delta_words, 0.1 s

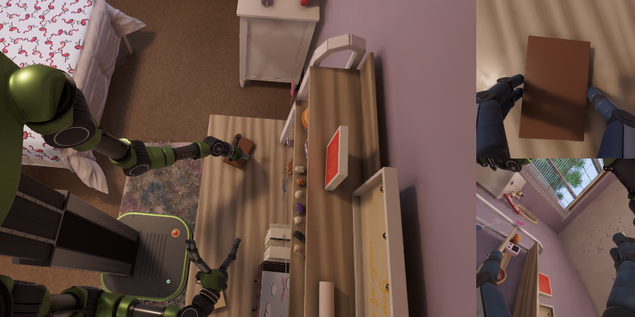R -69 1083 136, 1 -20 98, -78 -62 -11, 126, tips 0 -90 136, 12 89 138, -12 88 137. L 2 1518 605, 18 91 39, 90 0 -43, 95, tips 0 56 145, 12 -55 146, -12 -57 146. Camera 1539, 0 94 35, 100 0 0

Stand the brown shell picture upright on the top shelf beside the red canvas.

R right 0t500499500i500500500m500500500 L right 0 tipaway 0 close 17t500500501i500504500m500508500
